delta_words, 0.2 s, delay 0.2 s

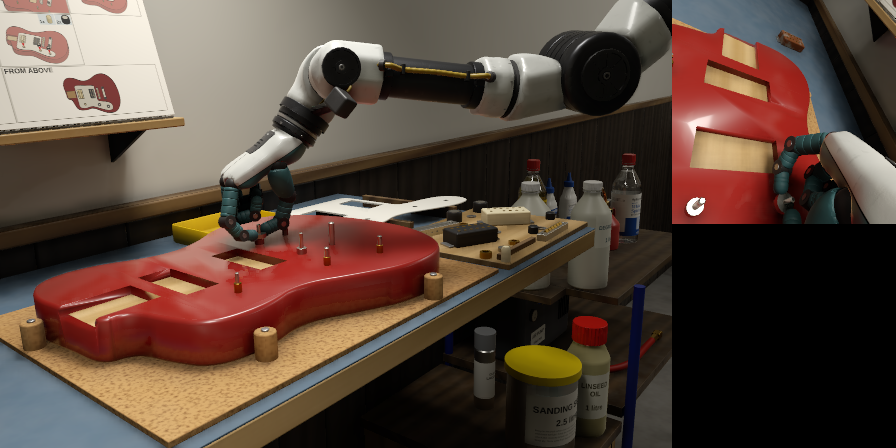R -104 205 761, 0 100 0, -95 0 -31, 0, tips 8 36 106, 27 56 107, 6 44 70, -10 41 63, -21 40 56. Base. Camera 258, -1 24 97, 100 4 0

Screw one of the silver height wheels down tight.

R right 0t507503498i496496498m500500499r500500500l500500500 B500500500
